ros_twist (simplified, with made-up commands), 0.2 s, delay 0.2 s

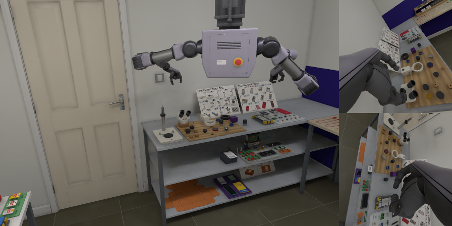R 458 -353 1213, 34 -25 -91, 11 97 -23, 4, tips 15 33 108, 22 60 109, 5 44 74, -11 40 66, -27 38 59. L 443 408 1213, -1 -12 -99, -73 68 -7, 37, tips 15 -11 124, 24 -82 126, 5 -43 74, -11 -40 66, -27 -38 60. Base. Camera -1480 -14 1639, 92 23 -33, 23 -97 -5

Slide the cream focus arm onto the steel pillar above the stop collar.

right_twist: {linear: {x: 0.000, y: 0.000, z: 0.000}, angular: {x: 0.00, y: 0.00, z: 0.00}}
right_gripper: {position: 0.004}
right_thumb: {thumb_x: 0.000, thumb_y: 0.000, thumb_z: 0.000}
right_index: {index_x: 0.000, index_y: 0.000, index_z: 0.000}
right_middle: {middle_x: 0.000, middle_y: 0.000, middle_z: 0.000}
right_ring: {ring_x: 0.000, ring_y: 0.000, ring_z: 0.000}
right_little: {little_x: 0.000, little_y: 0.000, little_z: 0.000}
left_twist: {linear: {x: 0.006, y: -0.078, z: -0.008}, angular: {x: 0.63, y: -0.37, z: -0.92}}
left_gripper: {position: 0.037}
left_thumb: {thumb_x: 0.000, thumb_y: 0.000, thumb_z: 0.000}
left_index: {index_x: 0.000, index_y: 0.000, index_z: 0.000}
left_middle: {middle_x: 0.000, middle_y: 0.000, middle_z: 0.000}
left_ring: {ring_x: 0.000, ring_y: 0.000, ring_z: 0.000}
left_little: {little_x: 0.000, little_y: 0.000, little_z: 0.000}
cmd_vel: {linear: {x: 0.000, y: 0.000}, angular: {z: 0.00}}
